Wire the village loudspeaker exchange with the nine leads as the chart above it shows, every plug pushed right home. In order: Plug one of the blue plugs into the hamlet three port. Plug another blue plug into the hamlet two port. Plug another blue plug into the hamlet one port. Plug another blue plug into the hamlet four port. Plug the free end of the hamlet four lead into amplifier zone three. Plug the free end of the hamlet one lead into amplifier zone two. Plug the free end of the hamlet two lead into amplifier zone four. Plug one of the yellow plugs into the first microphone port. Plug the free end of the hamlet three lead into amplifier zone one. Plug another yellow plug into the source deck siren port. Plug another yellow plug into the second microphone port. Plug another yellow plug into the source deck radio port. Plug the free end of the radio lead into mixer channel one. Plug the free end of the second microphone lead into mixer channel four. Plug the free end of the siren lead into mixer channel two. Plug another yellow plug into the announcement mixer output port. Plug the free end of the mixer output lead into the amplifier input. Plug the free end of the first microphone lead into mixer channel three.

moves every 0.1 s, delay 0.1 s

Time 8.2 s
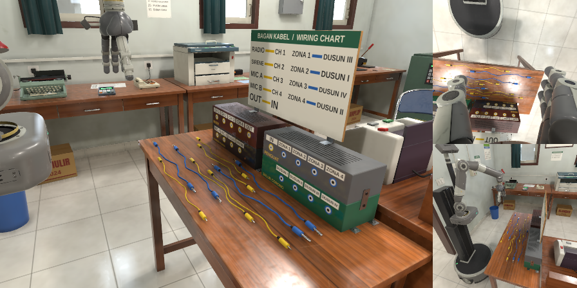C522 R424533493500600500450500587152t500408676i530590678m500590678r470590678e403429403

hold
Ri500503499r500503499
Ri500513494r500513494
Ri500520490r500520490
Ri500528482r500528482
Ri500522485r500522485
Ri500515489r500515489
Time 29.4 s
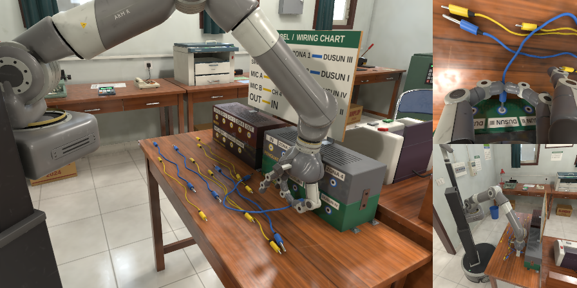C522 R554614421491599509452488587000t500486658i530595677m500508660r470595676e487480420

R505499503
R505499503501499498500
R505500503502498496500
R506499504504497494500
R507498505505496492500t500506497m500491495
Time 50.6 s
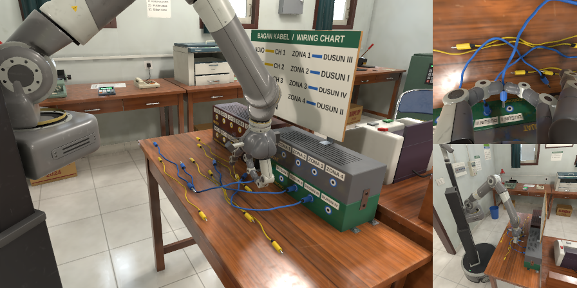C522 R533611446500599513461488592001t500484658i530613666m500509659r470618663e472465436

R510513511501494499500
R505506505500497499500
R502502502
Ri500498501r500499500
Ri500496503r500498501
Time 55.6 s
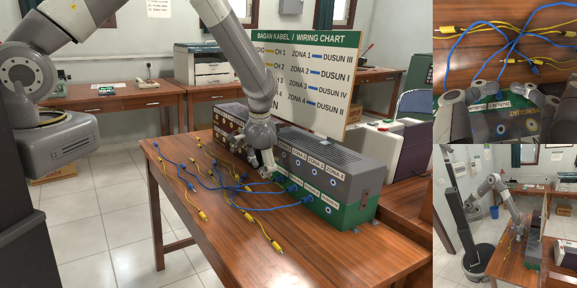C522 R532603453508598515469488594020t500477658i530625657m500520660r470624657e467459437

R460497507498529500500e466485522
R460499508498528500500e466488524
R459500509498528500500
R460502509498528500500
R460503509499528500500
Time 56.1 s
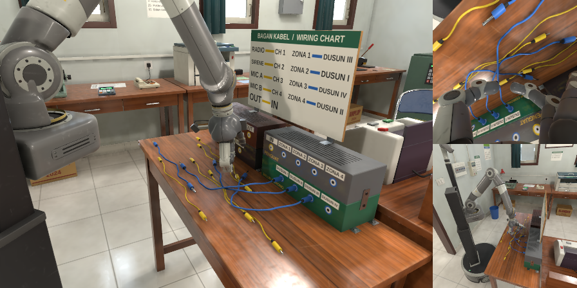C522 R508602458515599506529490595020t500477658i530625657m500520660r470624657e444450452

R460504509499529501500
R462505508498529501500
R463510508498528501500e459513536
R465514508498528500500
R470516507499525500500
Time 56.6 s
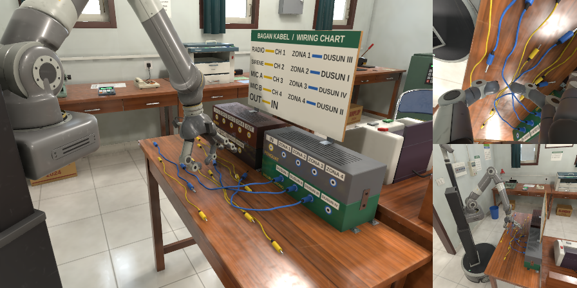C522 R487606462515599495575492566020t500477658i530625657m500520660r470624657e423455469

R475517506499521501500
R483514503499516501500
R489509503500510500500
R494504501500505500500
R497502500
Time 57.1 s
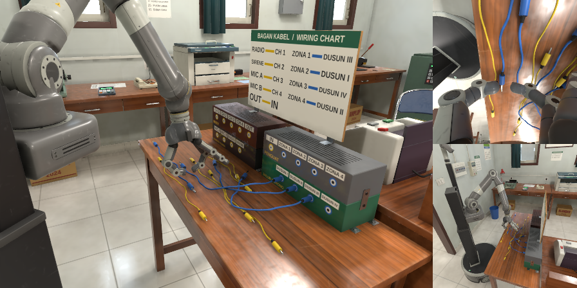C522 R479612464513599490590492543020t500477658i530625657m500520660r470624657e415462478

R499501501500500501500
hold
hold
R500510500
R499520500500499500500
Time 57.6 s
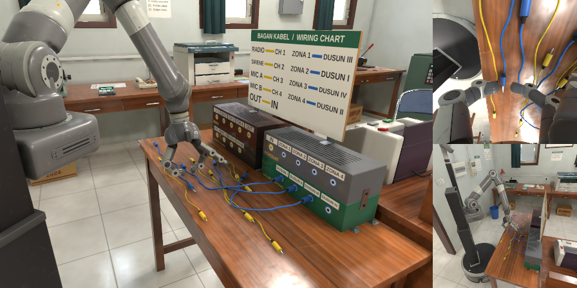C522 R478613464512599490590493543020t500477658i530625657m500520660r470624657e415462478

R500522500
R500517500
R499512500e511506502
R500508500e508504501
R500505500e505502500
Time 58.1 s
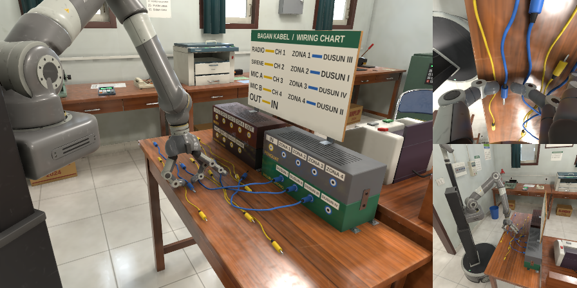C522 R478623464512599490590493544019t500478658i530625657m500520660r470624657e423468480

Re503501500
R501502500
hold
hold
Rt500499502
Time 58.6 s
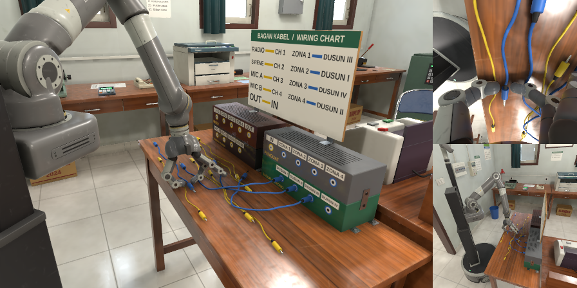C522 R478623464512599490590494544019t500478657i530625657m500520660r470624657e424468480

Rt500502502m500496500
R502502500t500503501m500495500
R503502500t500499501m500495500
R504502500m500495500
Rm500495500
Rm500495500
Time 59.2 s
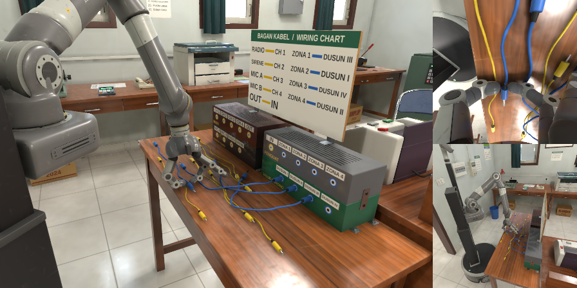C522 R478623464512599490590494544013t500478657i530625657m500515660r470624657e424468480

Rm500495500
Rm500495500
Rm500495500
Rm500495500
R501501500m500495500
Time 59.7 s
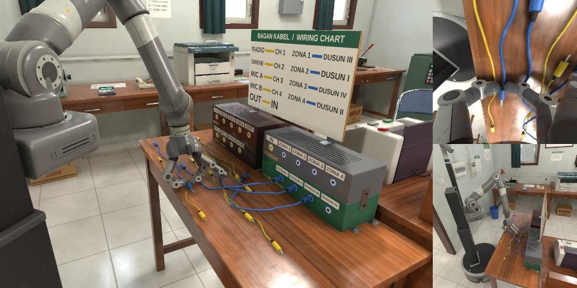C522 R478623464512599490590494544007t500478656i530625657m500508660r470624657e424468480

R501497499500499499500t500503501i500499501m500497498r500499500
R502492498t500507499i500495504m500491494r500495504
R502489498501499500500t500511496i500493506m500486491r500493506
R502485497501497500500t500511495i500493506m500486492r500492506e494489493
R509471489500492500500i500492506r500492506e494479484
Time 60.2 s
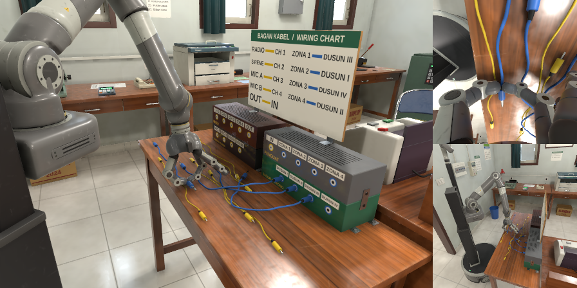C522 R479619463513599491589493546000t500480658i530620661m500504659r470619661e422464478

R517458481500487500500t500510495i500492506r500492506e500467471
R525457473501485500500t500509496i500492506m500488493r500492505e510465463
R530462468501483500500t500507497i500492505m500491495r500492505e517470461
R534467465501482500500t500504498i500496503m500495497r500493504
R536471465500482500500i500501499m500494497r500499501
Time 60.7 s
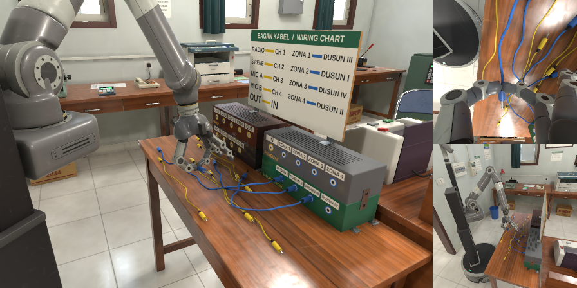C522 R489601452514599496575492565000t500481658i530610669m500504660r470608669e426449462

R538475464500482501500t500505498i500502498r500504498
R539478463500482501500i500504497r500506497
R540481463501483500500r500505497
R541483463501483500500i500503498r500503498e526500473
R542485463501483500500r500502498e527504477
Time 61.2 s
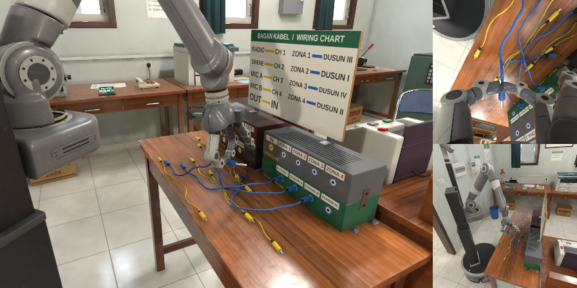C522 R512586430514599504545490589000t500481658i530612667m500504660r470612667e442442439

R543488463501482501500i500501499
R543491462500482501500
R544494462500482500500
R544500464501482500500
R544507465501482500500e540525477
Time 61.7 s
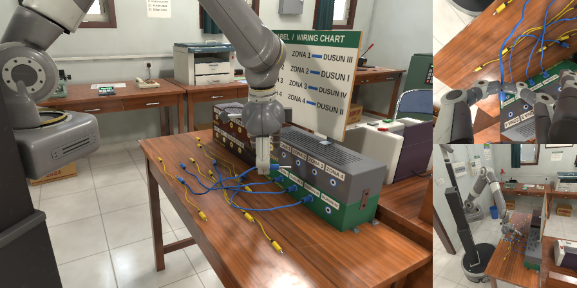C522 R534581411510599508515490598000t500481658i530613666m500504660r470613666e457446428

R540520469501481500500e541532478
R533533477501479500500
R521545491501479500500
R511551505500480500500
R508548515500484500500
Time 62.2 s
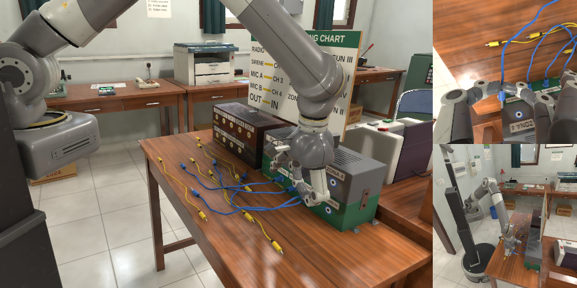C522 R553598397503599513473488596000t500481658i530613666m500504660r470613666e481468415

R510540518500488500500
R510528514500491499500
R508517510500495499500
R504508505500498499500
R502503503
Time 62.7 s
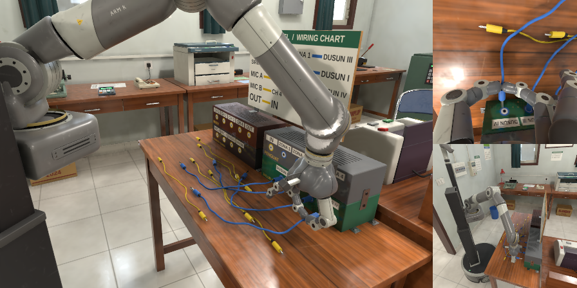C522 R558614404500599513456488589000t500481658i530613666m500504660r470613666e488480415

hold
hold
hold
hold
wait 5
R503499505500501500500e501503506
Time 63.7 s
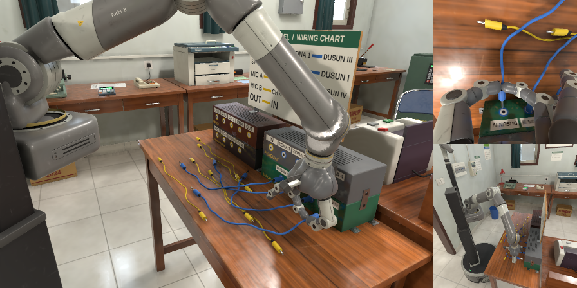C522 R558615405500599513456488589000t500481658i530613666m500504660r470613666e488480415

R506499509500503500500e501505509
R506500508
R504500503
R504499502
R504499503
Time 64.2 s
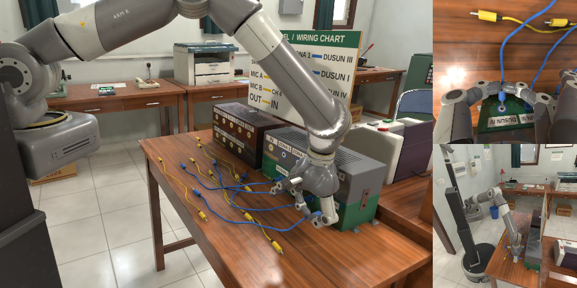C522 R561615407500599513459488590000t500481658i530613666m500504660r470613666e488481418

R504500503
R505500502
R505500503501498500500
R505500503501495499500
R506499503502492497500
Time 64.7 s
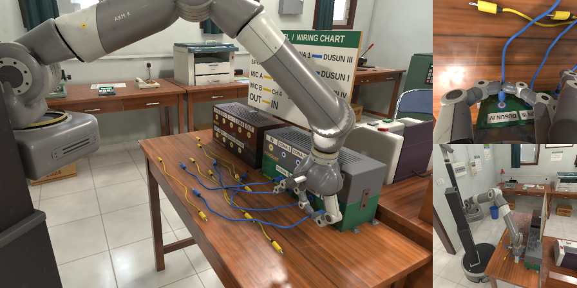C522 R563615409500599514457487589000t500481659i530613666m500504660r470613666e489484417

R507498505502490496500
R508498507502492497500e501499490
R508498506501495498500e502500490
R510497507e502502495
R512498508
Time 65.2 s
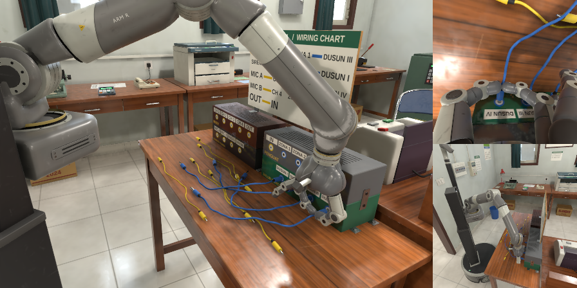C522 R565615410502599516446487583000t500481659i530613666m500505661r470613666e490483413

R511498508
R509498507
R508498506
R507498506
R504499504
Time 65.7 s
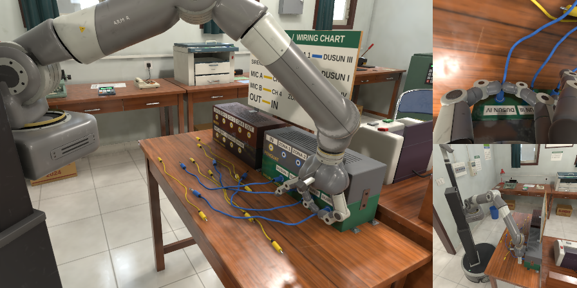C522 R568615411502599516446487583000t500481659i530613666m500505661r470613666e490485413

R500499502
hold
hold
hold
Rt500504498i500502499m500495497r500501499
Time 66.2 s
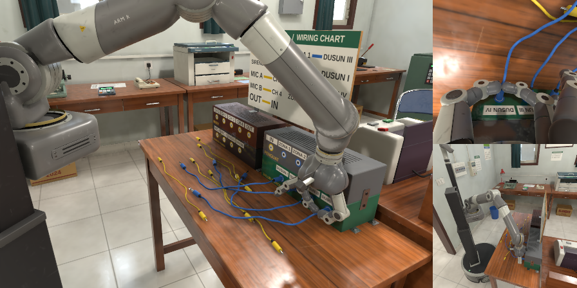C522 R567615411503599517445488583000t500481659i530613666m500504661r470613666e490484413

Rt500501498i500506496m500504498r500506496
Rt500498499i500510492m500512499r500509493
Rt500497499i500509492m500515500r500509493
Rt500496500m500513501r500506495
Rr500504497
R501499501t500497500m500503500
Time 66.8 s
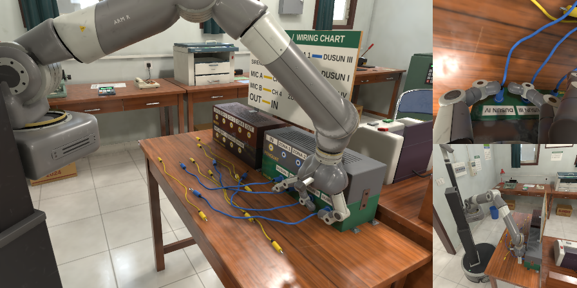C522 R567615411503599517445488583015t500479658i530623658m500518660r470623659e490484413

hold
R499496500500499500500
R494489498500498500500t500498501e495487491
R482483497500494500500e490475482
R468478498500487500500t500501500e483465476
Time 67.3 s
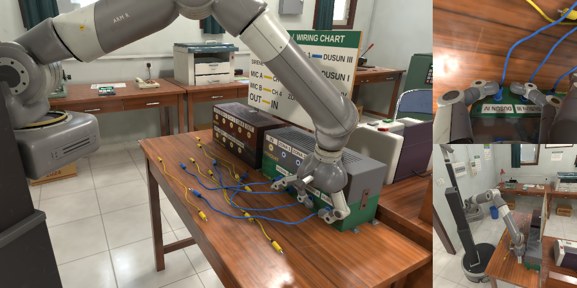C522 R565612411502599517443488581021t500476658i530624657m500520660r470625657e488478409

R457480505500479499500e479463472
R451487514500474499500e479468470
R449493521499471500500e482476471
R449497525499470500500e485483473
R449499526500470500500e487488475
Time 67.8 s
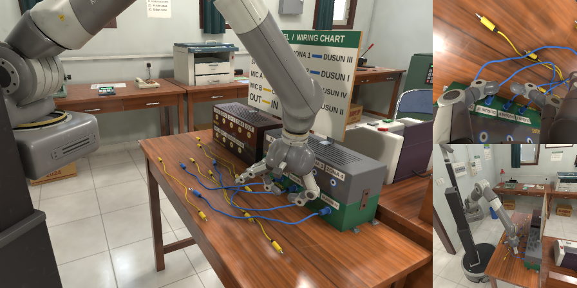C522 R540604417497599515413490548020t500477658i530624657m500520660r470625657e477461393

R448499526501470500500e489492477
R449499526501470500500e491495478
R449500526500470500500e494497482
R450502526500470500500e497500488
R452505526501471500500e500501497
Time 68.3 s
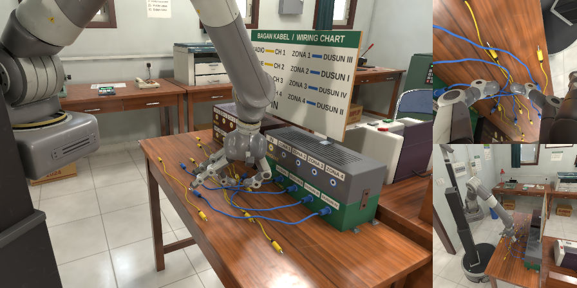C522 R512604432491599512401492491020t500477658i530624657m500520660r470625657e472458384

R455511523501472501500e506506501
R461515520501475501500e510509506
R470516515501480500500e510509510
R481512510501486500500
R488508506500492500500
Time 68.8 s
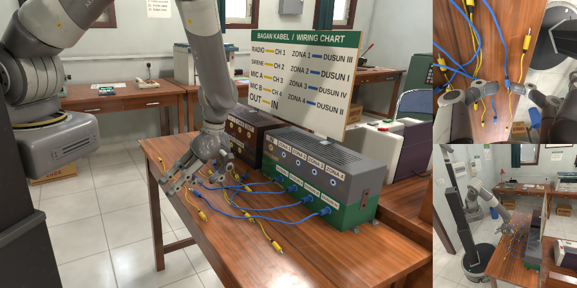C522 R491611443487599508415493447020t500477658i530624657m500520660r470625657e475461388

R495504502500497500500
R498501501
hold
hold
hold
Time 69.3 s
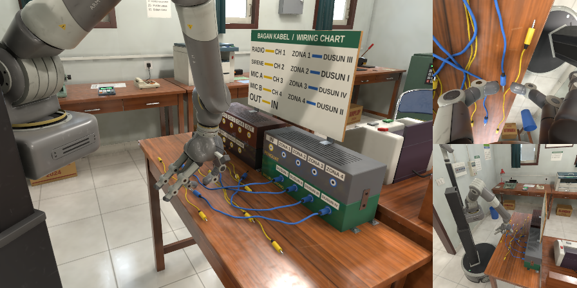C522 R489612444487599508418493443020t500477658i530624657m500520660r470625657e476462389

R500510500500499500500
R500521500500498500500
R500522500500498501500
R500517500
R499513500
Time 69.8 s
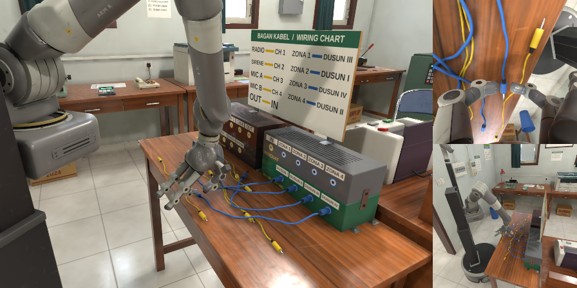C522 R489621444485599507420492441020t500477658i530624657m500520660r470625657e481468391

R499509500
R500504500
R500501500
R500501500
Rt500500501
hold
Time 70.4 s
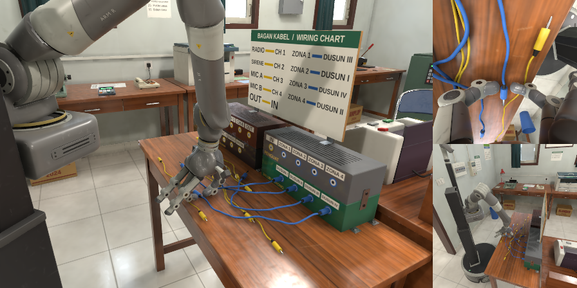C522 R489623444486599507419493441019t500478657i530624657m500520660r470625657e482469393

hold
Rt500504501m500495500
hold
Rm500495500
Rt500503500m500495500
Rt500503500m500495500
Rt500503500m500495500
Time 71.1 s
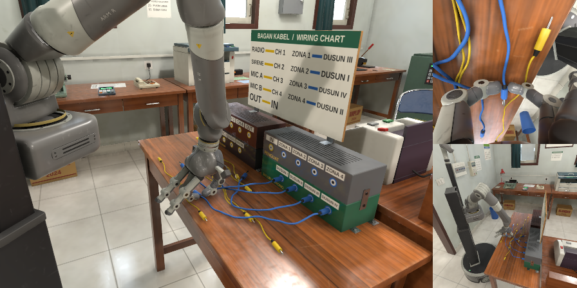C522 R489623444486599507419493441009t500482658i530624657m500514660r470625657e482469393

Rt500503500m500495500
Rt500504500m500495500
Rt500501499i500500501m500497498
Rt500505498i500497503m500491495r500496503
Rt500509495i500493506m500486491r500492506
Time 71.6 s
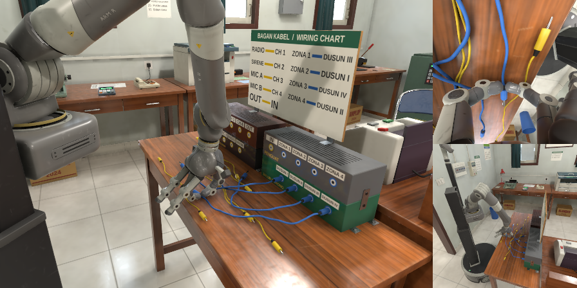C522 R489623444486599507419493441003t500484658i530625657m500511661r470625657e482469393

Ri500493506m500485491r500492507
R500498499i500492506m500486492r500492506
R500494499500501500500t500509495i500492506r500492506
R502488499500503500500t500508496i500492506m500489494r500492506
R504482499500505500500t500505497i500492505m500493497r500492505
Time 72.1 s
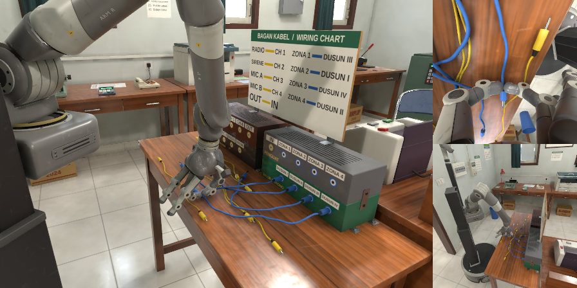C522 R489622444486599507419493442000t500485658i530614665m500508659r470612667e481467391

R511474496499512500500t500503498i500492505m500496498r500492505
R521465491498522500500t500504498i500493504r500497502
R529462488499528500500i500495503r500498501
R532467486499530501500i500499500m500495498r500500499
R535474483499530502500i500503498r500502498
